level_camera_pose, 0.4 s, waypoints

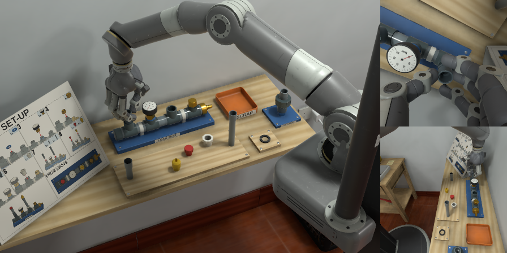R -213 1278 1437, 0 100 0, -70 0 -72, 22, tips 0 -20 175, 30 5 174, 0 25 178, -30 3 174. Base. Camera 1395, -1 68 73, 100 1 0
R447819609500600500430500428022t500500500i500500500m500500500r500500500 B500500500

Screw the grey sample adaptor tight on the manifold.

R446819609500600500400500506006t500512496i500501500m500486496r500501500 B500500501
